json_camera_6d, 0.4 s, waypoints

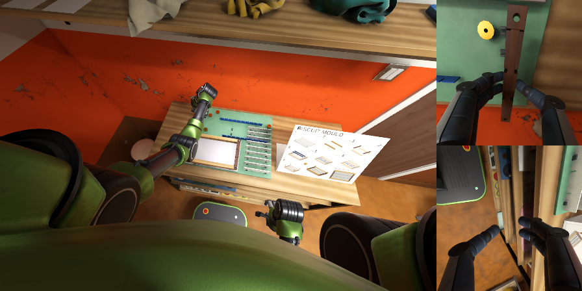R 246 317 718, 7 10 99, 16 -98 8, 31, tips 0 -25 145, 12 24 147, -12 24 147. L -115 -204 971, 2 38 92, -98 -19 10, 14, tips 0 16 144, 12 -15 146, -12 -15 146. Base. Camera 1662, 0 -46 -89
{"right": {"position": [0.246, 0.317, 0.718], "rotation": [-0.984, -0.155, 0.083, 0.162, -0.983, 0.084], "gripper": 0.031, "thumb": [0.000, -0.025, 0.145], "index": [0.012, 0.024, 0.147], "middle": [-0.012, 0.024, 0.147]}, "left": {"position": [-0.115, -0.204, 0.971], "rotation": [-0.212, 0.905, -0.368, -0.977, -0.189, 0.100], "gripper": 0.014, "thumb": [0.000, 0.016, 0.144], "index": [0.012, -0.015, 0.146], "middle": [-0.012, -0.015, 0.146]}, "base": [0.000, 0.000, 0.000]}

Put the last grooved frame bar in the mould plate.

{"right": {"position": [0.245, 0.317, 0.718], "rotation": [-0.984, -0.155, 0.083, 0.162, -0.983, 0.084], "gripper": 0.031, "thumb": [0.000, -0.025, 0.145], "index": [0.012, 0.024, 0.147], "middle": [-0.012, 0.024, 0.147]}, "left": {"position": [-0.150, -0.085, 0.885], "rotation": [-0.195, 0.909, -0.370, -0.979, -0.156, 0.133], "gripper": 0.000, "thumb": [0.000, -0.008, 0.132], "index": [0.012, 0.004, 0.138], "middle": [-0.012, 0.004, 0.138]}, "base": [0.000, 0.000, 0.000]}
